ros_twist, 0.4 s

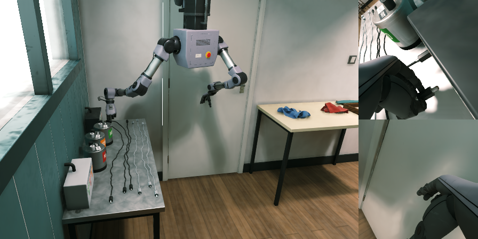R 182 -287 95, 0 1 -100, 100 7 1, 96, tips 15 -12 123, 26 105 124, 5 106 125, -16 106 122, -40 102 103. L 307 580 66, 25 -6 -97, 92 -30 26, 10, tips 13 -34 124, 22 -61 125, 5 -57 125, -12 -43 56, -28 -40 50. Base. Camera -1575 1177 878, 77 -51 -38, -55 -84 3

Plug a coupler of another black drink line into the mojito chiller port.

right_twist: {linear: {x: 0.000, y: 0.000, z: 0.000}, angular: {x: 0.00, y: 0.00, z: 0.00}}
right_gripper: {position: 0.096}
right_thumb: {thumb_x: 0.000, thumb_y: 0.000, thumb_z: 0.000}
right_index: {index_x: 0.000, index_y: 0.000, index_z: 0.000}
right_middle: {middle_x: 0.000, middle_y: 0.000, middle_z: 0.000}
right_ring: {ring_x: 0.000, ring_y: 0.000, ring_z: 0.000}
right_little: {little_x: 0.000, little_y: 0.000, little_z: 0.000}
left_twist: {linear: {x: 0.016, y: 0.042, z: -0.001}, angular: {x: 0.00, y: 0.00, z: 0.00}}
left_gripper: {position: 0.000}
left_thumb: {thumb_x: 0.000, thumb_y: 0.000, thumb_z: 0.000}
left_index: {index_x: 0.000, index_y: 0.000, index_z: 0.000}
left_middle: {middle_x: 0.000, middle_y: 0.000, middle_z: 0.000}
left_ring: {ring_x: 0.000, ring_y: 0.000, ring_z: 0.000}
left_little: {little_x: 0.000, little_y: 0.000, little_z: 0.000}
cmd_vel: {linear: {x: 0.000, y: 0.000}, angular: {z: 0.000}}
